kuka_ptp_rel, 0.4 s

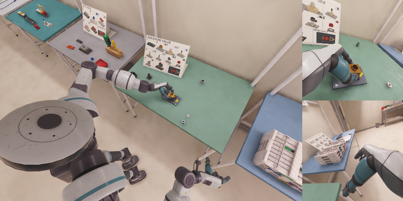R joints 10 52 -9 135 -2 -82 130, 595 -396 1006, 74 19 -65, 25 -97 0, 85, tips 21 -14 152, 21 129 153, 8 55 93. L joints 52 66 -64 114 9 -28 126, 678 235 912, 33 -71 -63, -91 -42 1, 19, tips 22 -31 153, 23 -85 154, 9 -56 79. Torso joints 525. Base. Camera 298 -295 1996, 17 46 -87, 87 -49 -9

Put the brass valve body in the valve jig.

R: PTP_REL {A1 -0.05, A2 0.02, A3 0.03, A4 0.01, A5 0.00, A6 0.02, A7 0.02}
R: GRIP(85.3)
L: PTP_REL {A1 -1.11, A2 -0.62, A3 0.65, A4 -1.18, A5 -0.96, A6 1.32, A7 0.68}
L: GRIP(3.5)
